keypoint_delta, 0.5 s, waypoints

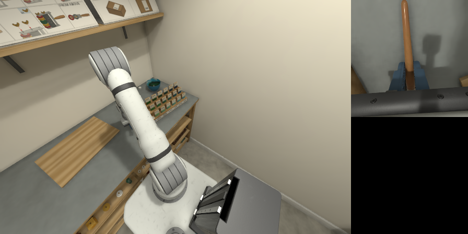R -316 722 511, -2 100 3, -80 0 -60, 14. Base. Camera 1574, 0 76 65, 100 0 0

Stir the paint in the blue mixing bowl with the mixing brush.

R500486500488499492511499509 B500500500
